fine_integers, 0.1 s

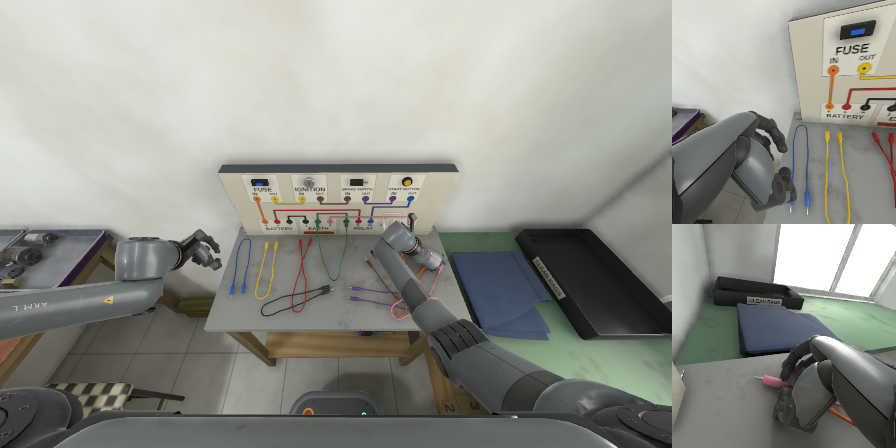R 566 -340 0, 31 -31 -90, -60 -80 7, 2, tips 18 32 106, 25 58 108, 6 44 73, -13 40 64. L 469 329 166, 12 -36 -93, -81 -57 12, 10, tips 17 -28 107, 26 -65 109, 6 -44 75, -13 -40 67. Base. Head 0 49. Camera 129 0 699, 66 0 -75, 0 -100 0
56619,-33964,33,27387,-8950,5850,234,1763,3239,10633,2502,5848,10767,560,4396,7258,-1317,4047,6449,46861,32850,16641,25339,-12881,3929,1009,1716,-2766,10732,2559,-6482,10867,560,-4370,7470,-1310,-4023,6674,0,0,0,22,8504

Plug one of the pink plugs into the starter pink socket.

56530,-33953,-276,27398,-8932,5861,294,1663,3139,10733,2502,6148,10867,560,4401,7430,-1315,4040,6632,46826,32886,16645,25336,-12880,3935,987,1711,-2798,10804,2537,-6452,10853,560,-4382,7415,-1331,-4019,6653,6,0,4,43,8508
